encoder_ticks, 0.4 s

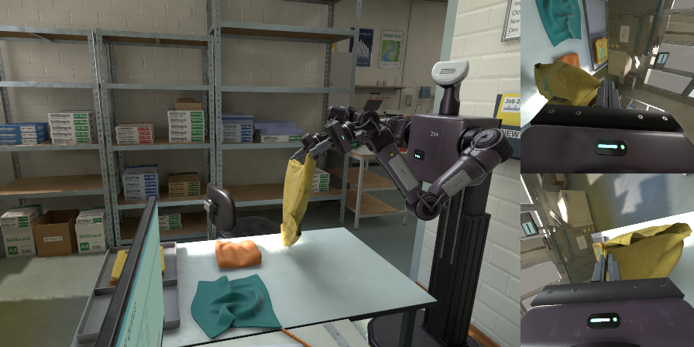R joints 108 54 -96 112 -74 -36 65, 613 -251 373, 77 -17 -61, -60 13 -79, 4. L joints 42 -7 -12 104 -11 -87 -75, 665 67 464, 84 -18 -51, 50 -11 86, 0. Torso joints 743. Base. Camera 1134 1093 662, -26 -94 -24, -97 26 2
3274,2667,955,3326,1208,1636,2784,4,2529,1971,1910,3233,1921,1055,1191,0,743,0,0,2048

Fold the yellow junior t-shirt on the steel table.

3311,2637,952,3257,1251,1625,2724,4,2632,1968,1925,3118,1924,1126,1187,1,743,0,0,2048
